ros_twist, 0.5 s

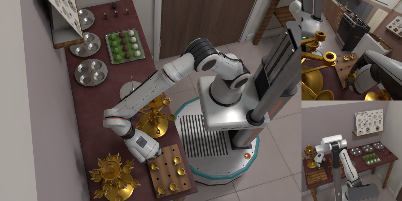R 472 299 81, -8 -4 -100, -76 65 3, 14, tips 21 42 177, 21 91 178, 10 64 89, -14 60 79, -31 60 72. Base. Camera 497 717 1358, -3 -47 -88, -100 7 0

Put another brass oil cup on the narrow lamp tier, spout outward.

twist: {linear: {x: 0.068, y: -0.093, z: 0.173}, angular: {x: -0.01, y: -0.01, z: -0.56}}
gripper: {position: 0.000}
thumb: {thumb_x: 0.000, thumb_y: 0.000, thumb_z: 0.000}
index: {index_x: 0.000, index_y: 0.000, index_z: 0.000}
middle: {middle_x: 0.000, middle_y: 0.000, middle_z: 0.000}
ring: {ring_x: 0.000, ring_y: 0.000, ring_z: 0.000}
little: {little_x: 0.000, little_y: 0.000, little_z: 0.000}
cmd_vel: {linear: {x: 0.000, y: 0.000}, angular: {z: 0.000}}
